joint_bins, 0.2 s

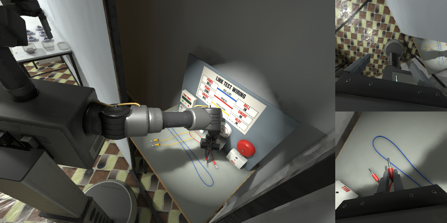R joints 72 70 -118 60 -70 11 -98, 261 -707 938, -40 -2 -92, -1 100 -2, 13. L joints 167 18 -119 104 -77 70 164, 355 168 1539, 0 0 -100, 0 -100 0, 110. Torso joints 921. Base. Camera -262 -444 1842, 69 3 -72, 13 -99 9

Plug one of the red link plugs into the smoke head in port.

123 146 152 154 140 126 202 0 128 128 128 128 128 128 128 255 128 128 128 128
